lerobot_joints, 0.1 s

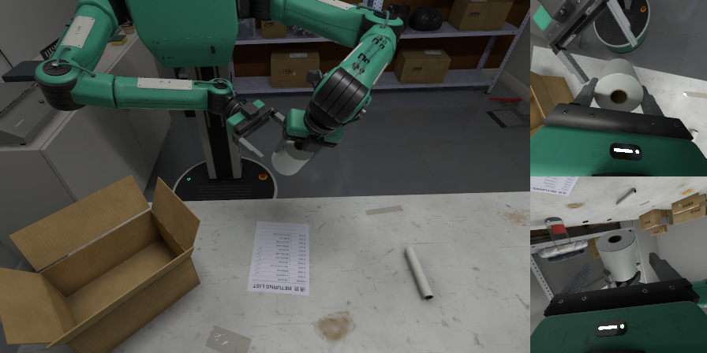R joints 79 2 -101 99 -2 -52 96, 565 267 249, 67 70 -26, -70 71 9, 110. L joints 83 47 -79 77 112 -106 34, 610 309 261, -40 -30 -87, -7 95 -29, 75. Torso joints 643. Camera 1160 248 698, -73 -2 -69, 1 100 -3
{"right_j1.pos": 78.7, "right_j2.pos": 1.7, "right_j3.pos": -101.4, "right_j4.pos": 98.9, "right_j5.pos": -2.1, "right_j6.pos": -52.2, "right_j7.pos": 96.4, "right_grip.pos": 100, "left_j1.pos": 82.6, "left_j2.pos": 47.0, "left_j3.pos": -79.0, "left_j4.pos": 76.5, "left_j5.pos": 111.8, "left_j6.pos": -105.7, "left_j7.pos": 34.2, "left_grip.pos": 68, "t1.pos": 643.2}

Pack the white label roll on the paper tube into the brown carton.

{"right_j1.pos": 78.2, "right_j2.pos": -1.0, "right_j3.pos": -101.9, "right_j4.pos": 93.2, "right_j5.pos": -2.4, "right_j6.pos": -49.2, "right_j7.pos": 96.9, "right_grip.pos": 100, "left_j1.pos": 82.6, "left_j2.pos": 47.0, "left_j3.pos": -79.0, "left_j4.pos": 76.5, "left_j5.pos": 111.9, "left_j6.pos": -105.7, "left_j7.pos": 34.3, "left_grip.pos": 59, "t1.pos": 643.7}
